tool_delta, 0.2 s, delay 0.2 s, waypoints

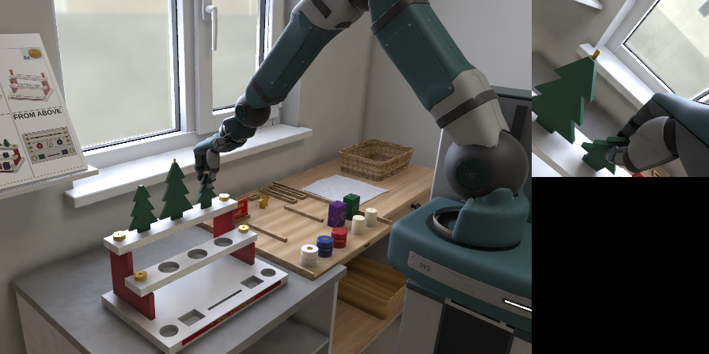R -128 406 1041, -7 100 4, -74 -8 67, 0, tips 16 40 125, 16 58 126, 7 45 62. Base. Camera 1439, 1 35 94, 100 -3 0

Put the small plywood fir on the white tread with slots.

R501499509500501501500t501510496i502489496m500500500 B501500500
